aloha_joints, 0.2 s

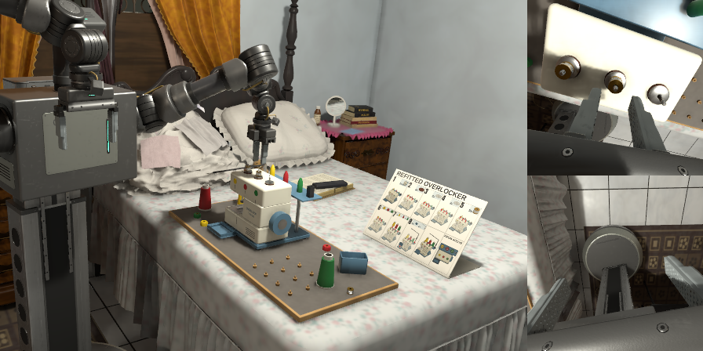R joints 161 14 -123 117 -44 56 -164, 371 -109 1223, 0 0 -100, 0 -100 0, 110. L joints 124 31 85 114 65 21 22, 188 661 1008, 0 -1 -100, 99 -12 1, 33. Torso joints 705. Base. Camera 1429 -672 1529, -64 70 -30, 72 69 7
[2.173, 0.535, 1.492, 1.989, 1.135, 0.368, 0.393, 0.30, 2.814, 0.244, -2.144, 2.043, -0.776, 0.973, -2.861, 1.00, 0.705, 0.000, 0.000, 0.000]

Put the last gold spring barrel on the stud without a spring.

[2.164, 0.528, 1.505, 1.982, 1.132, 0.370, 0.410, 0.30, 2.802, 0.236, -2.156, 2.027, -0.778, 0.973, -2.878, 1.00, 0.705, 0.014, 0.000, -0.002]
